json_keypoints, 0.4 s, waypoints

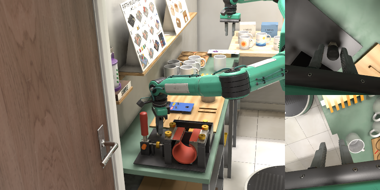R 454 -329 285, 0 -1 -100, 100 -8 0, 28. L 618 482 44, 5 3 -100, 55 -83 0, 36. Base. Camera 69 1851 849, 38 -84 -39, -92 -38 -7
{"right": {"points": [453.9, -327.9, 404.9, 430.4, -326.6, 284.8, 477.9, -330.7, 284.9]}, "left": {"points": [611.9, 478.5, 163.7, 633.0, 459.0, 43.8, 602.1, 505.6, 43.9]}, "base": [0.0, 0.0, 0.000]}

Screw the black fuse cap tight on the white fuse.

{"right": {"points": [453.2, -327.9, 405.1, 430.2, -326.1, 285.0, 477.8, -330.2, 285.3]}, "left": {"points": [619.5, 478.9, 161.4, 646.6, 480.3, 41.3, 590.8, 484.7, 41.7]}, "base": [0.0, -0.8, -0.001]}
